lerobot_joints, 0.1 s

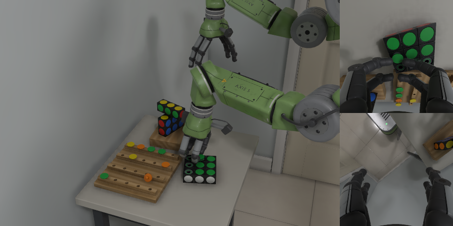R joints 9 -26 84 55 118 150 59, 460 -260 966, 0 0 -100, 65 76 0, 126, tips 18 -74 147, 18 74 147, -18 74 147, -18 -74 147. L joints -24 -35 72 55 29 -102 -37, 428 60 813, 14 0 -99, 5 100 0, 16, tips 18 18 130, 18 -14 131, -18 -12 129, -18 11 129. Torso joints 750. Base. Camera 156 949 1518, 31 -80 -52, -94 -35 -2
{"right_j1.pos": 9.4, "right_j2.pos": -25.7, "right_j3.pos": 84.3, "right_j4.pos": 55.2, "right_j5.pos": 117.9, "right_j6.pos": 150.3, "right_j7.pos": 59.4, "right_grip.pos": 100, "right_thumb_x.pos": 18.4, "right_thumb_y.pos": -73.8, "right_thumb_z.pos": 146.7, "right_index_x.pos": 18.4, "right_index_y.pos": 73.7, "right_index_z.pos": 146.7, "right_middle_x.pos": -18.4, "right_middle_y.pos": 73.7, "right_middle_z.pos": 146.7, "right_ring_x.pos": -18.4, "right_ring_y.pos": -73.7, "right_ring_z.pos": 146.7, "left_j1.pos": -23.6, "left_j2.pos": -34.7, "left_j3.pos": 71.9, "left_j4.pos": 55.1, "left_j5.pos": 29.0, "left_j6.pos": -102.5, "left_j7.pos": -37.1, "left_grip.pos": 13, "left_thumb_x.pos": 18.0, "left_thumb_y.pos": 18.2, "left_thumb_z.pos": 130.5, "left_index_x.pos": 18.4, "left_index_y.pos": -14.3, "left_index_z.pos": 130.5, "left_middle_x.pos": -18.4, "left_middle_y.pos": -12.5, "left_middle_z.pos": 128.8, "left_ring_x.pos": -18.4, "left_ring_y.pos": 10.9, "left_ring_z.pos": 128.7, "t1.pos": 750.4, "forward.pos": 0.0, "left.pos": 0.0, "turn_left.pos": 0.0}

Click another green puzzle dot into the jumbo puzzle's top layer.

{"right_j1.pos": 9.3, "right_j2.pos": -25.7, "right_j3.pos": 84.3, "right_j4.pos": 55.2, "right_j5.pos": 117.9, "right_j6.pos": 150.3, "right_j7.pos": 59.4, "right_grip.pos": 100, "right_thumb_x.pos": 18.4, "right_thumb_y.pos": -73.8, "right_thumb_z.pos": 146.7, "right_index_x.pos": 18.4, "right_index_y.pos": 73.6, "right_index_z.pos": 146.7, "right_middle_x.pos": -18.4, "right_middle_y.pos": 73.6, "right_middle_z.pos": 146.7, "right_ring_x.pos": -18.4, "right_ring_y.pos": -73.6, "right_ring_z.pos": 146.7, "left_j1.pos": -23.5, "left_j2.pos": -34.6, "left_j3.pos": 71.6, "left_j4.pos": 55.1, "left_j5.pos": 28.9, "left_j6.pos": -102.1, "left_j7.pos": -37.4, "left_grip.pos": 1, "left_thumb_x.pos": 18.1, "left_thumb_y.pos": 15.2, "left_thumb_z.pos": 128.7, "left_index_x.pos": 18.4, "left_index_y.pos": -11.0, "left_index_z.pos": 128.8, "left_middle_x.pos": -18.4, "left_middle_y.pos": -12.2, "left_middle_z.pos": 128.9, "left_ring_x.pos": -18.4, "left_ring_y.pos": 10.5, "left_ring_z.pos": 128.7, "t1.pos": 750.4, "forward.pos": 0.0, "left.pos": 0.0, "turn_left.pos": 0.0}
